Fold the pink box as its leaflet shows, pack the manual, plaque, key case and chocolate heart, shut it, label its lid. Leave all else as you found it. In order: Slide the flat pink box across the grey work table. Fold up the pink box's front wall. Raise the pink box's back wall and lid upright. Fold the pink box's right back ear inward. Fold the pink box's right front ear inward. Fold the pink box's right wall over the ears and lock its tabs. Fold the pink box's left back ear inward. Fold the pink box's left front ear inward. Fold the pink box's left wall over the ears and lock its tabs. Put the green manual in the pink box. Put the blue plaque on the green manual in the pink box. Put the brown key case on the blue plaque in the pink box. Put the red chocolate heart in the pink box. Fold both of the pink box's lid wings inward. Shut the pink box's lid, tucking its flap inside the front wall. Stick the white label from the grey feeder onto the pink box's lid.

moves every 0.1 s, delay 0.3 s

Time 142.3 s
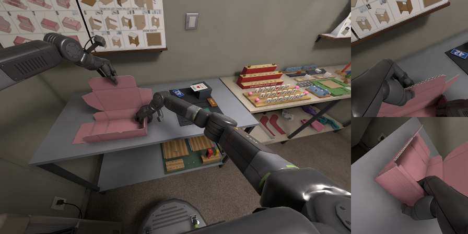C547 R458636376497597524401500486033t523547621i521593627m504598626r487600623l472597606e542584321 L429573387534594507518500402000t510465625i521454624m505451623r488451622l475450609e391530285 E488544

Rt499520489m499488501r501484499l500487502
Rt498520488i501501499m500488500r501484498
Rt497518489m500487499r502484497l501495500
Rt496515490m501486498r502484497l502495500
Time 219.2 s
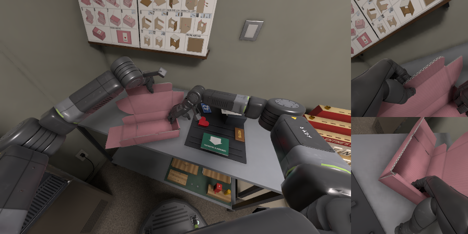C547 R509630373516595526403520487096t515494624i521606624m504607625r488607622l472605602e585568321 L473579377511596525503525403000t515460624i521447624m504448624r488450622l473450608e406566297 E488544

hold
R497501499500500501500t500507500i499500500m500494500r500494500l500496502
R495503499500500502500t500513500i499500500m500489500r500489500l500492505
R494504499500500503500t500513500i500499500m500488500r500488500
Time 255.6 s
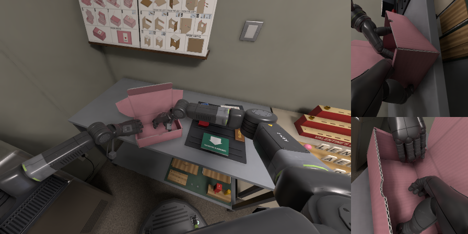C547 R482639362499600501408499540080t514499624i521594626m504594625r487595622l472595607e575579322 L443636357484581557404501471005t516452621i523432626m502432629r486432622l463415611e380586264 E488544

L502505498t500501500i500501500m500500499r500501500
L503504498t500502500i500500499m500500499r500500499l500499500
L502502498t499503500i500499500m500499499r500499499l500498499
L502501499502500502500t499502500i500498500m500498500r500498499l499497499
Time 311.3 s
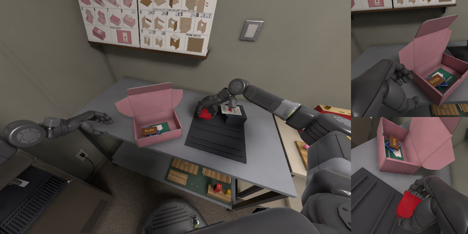C547 R542612370500600500407500536057t515511624i521584626m504583625r488580621l472580609e612565303 L426600336558581511495517402041t515481624i521425625m504425625r487425621l472423609e364567235 E488544

R450500490500521500500
R449500490500520500500
R446501489500519501500e465505524
R444501489501517501500
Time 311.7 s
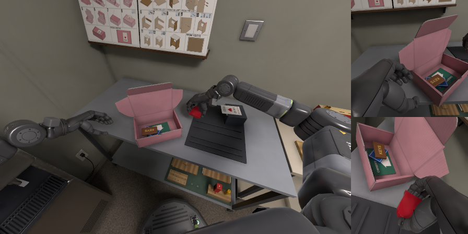C547 R526610367501600500418501557057t515511624i521584626m504583625r488580621l472580609e608565307 L426600336558581511495517402041t515481624i521425625m504425625r487425621l472423609e364567235 E488544

R445504489501515500500
R449509490500513500500
R458520492500510500500
R474532497500506500500
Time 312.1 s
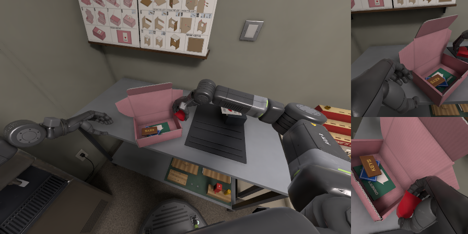C547 R503611363500600500436500577057t515511624i521584626m504583625r488580621l472580609e590569319 L426600336558581511495517402041t515481624i521425625m504425625r487425621l472423609e364567235 E488544

R487542501500503500500e485520499
R495546503e492520496
R499540502e495518495
R500530500e497515495
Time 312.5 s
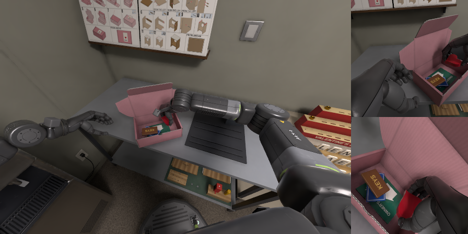C547 R488620361501600499446501584057t515511624i521584626m504583625r488580621l472580609e578576322 L426600336558580511495517402041t515481624i521425625m504425625r487425621l472423609e364567235 E488544

R500517500e500509496
Re500504498
hold
hold
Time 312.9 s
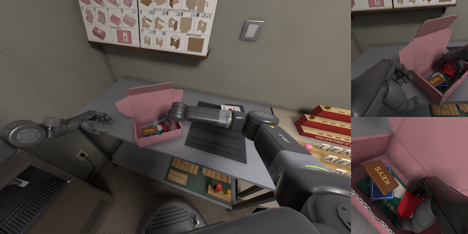C547 R487635362501600499446501584057t515511624i521584626m504583625r488580621l472580609e576581320 L426600335558580511495517402041t515481624i521425625m504425625r487425621l472423609e364567235 E488544

hold
Rt500508500i500496500m500498500r500499500
Rt501500500i500500501m500500501r501500500
Rt500499500i500501500m500501500r500501500l500501500
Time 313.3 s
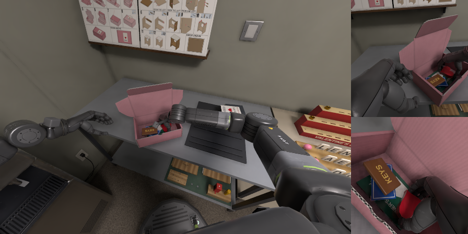C547 R487636363500600500446500584057t515511624i521584626m504583625r488580621l472580609e576582320 L426600336558580511495517402041t515481624i521425625m504425625r487425621l472423609e364567235 E488544

Rt500499500i500502500m500502500r500502500l500502500
Rt500498500i500502499m500502499r500503500l500503500
Rt500498500i500503500m500503500r500503500l500504500
Rt500493500i500506500m500506500r500508500l500510499
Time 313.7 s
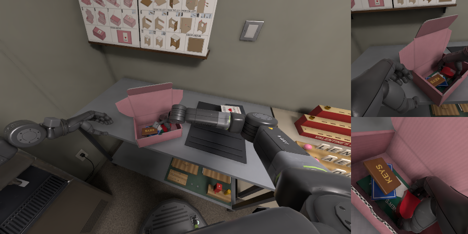C547 R487636363500600499446501584061t515509624i521586626m504584626r488581621l472581609e576582320 L426600336558580511495517402041t515481624i521425625m504425625r487425621l472423609e364567235 E488544

Rt500495500i500504500m500505500l500510499
Ri500501500r500506500
hold
hold
hold
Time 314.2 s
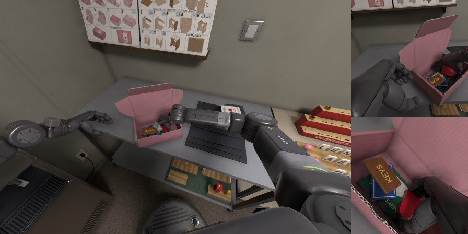C547 R487636362501600499446501584072t515503624i521591626m504590626r488590621l472593608e576582320 L426600336558580511495517402041t515481624i521425625m504425625r487425621l472423609e364567235 E488544

R501493499
R501483499
R502470499500501502500
R504460498499503505500
R506452496498505508500e517483501
R508450494497506511500e519482500
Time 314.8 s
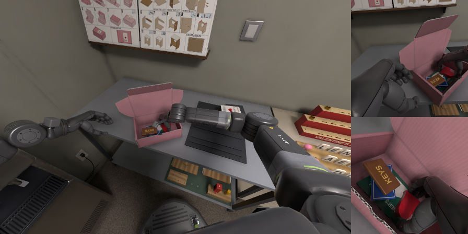C547 R487632362500600499447501585072t515503624i521590626m504590626r488591621l472593608e577580321 L426600336558580511495517402041t515481624i521425625m504425625r487425621l472423609e364567235 E488544

R507459495497505510500
R505478497
R502493499
hold
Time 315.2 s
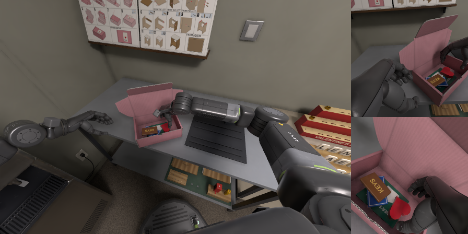C547 R488614361489599497453497588072t515503624i521590626m504590626r488591621l472593608e583573320 L426600335558580511495517402041t515481624i521425625m504425625r487425621l472423609e364567235 E488544

hold
hold
hold
hold
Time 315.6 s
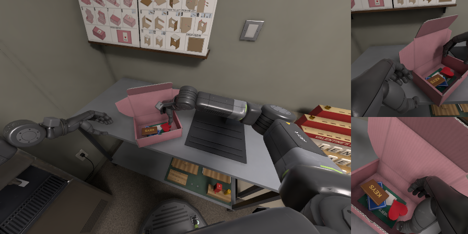C547 R489611360486599496454497589072t515503624i521590626m504590626r488591621l472593608e584573320 L426600335558580511495517402041t515481624i521425625m504425625r487425621l472423609e364567235 E488544

R502499499
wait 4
Le502510499
Le504518498
Le506522499
Le507522500
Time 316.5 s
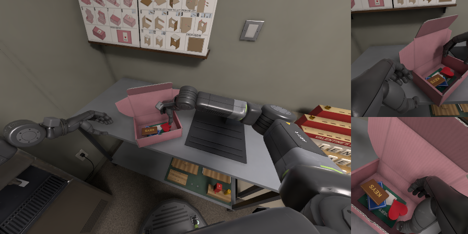C547 R489611360486599496454497589072t515503624i521590626m504590626r488591621l472593608e584573320 L426600336558580511495517402041t515481624i521425625m504425625r487425621l472423609e364568235 E488544

Le508524500
Le509526501
Le511528502
R501499499 Le514529503
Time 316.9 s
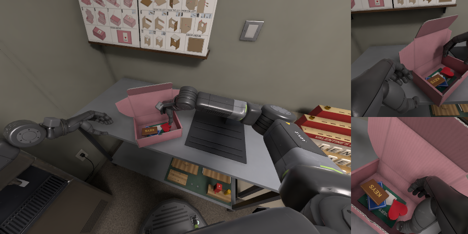C547 R489611361486599496454497589072t515503624i521590626m504590626r488591621l472593608e584573320 L426600336558580511495517402041t515481624i521425625m504425625r487425621l472423609e366575235 E488544

Le514526503
hold
hold
hold
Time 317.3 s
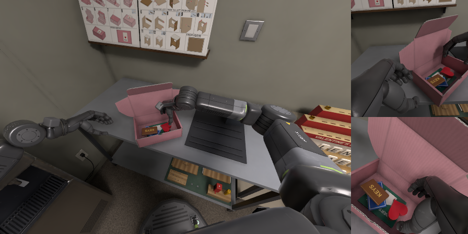C547 R489611361486599496454497589072t515503624i521590626m504590626r488591621l472593608e584573320 L426600336558580511495517402041t515481624i521425625m504425625r487425621l472423609e372588235 E488544

R513496502498502507500t500503500i500499500m500498500r500498500l500498501 Lt500499500i500502500m500502500r500502500l500502500
R526493506495504513500t500509500i500493500m500492500r500492500l500493501 Lt500498500m500501500
R535492508493506517500t500513500i500489500m500488500r500488500l500488501 Lt501489498i500506499m500503499
R535492508493506517500t500512500i500489500m500488500r500488500l500488500 L502498500500499500500t500499500i500501500m500501500
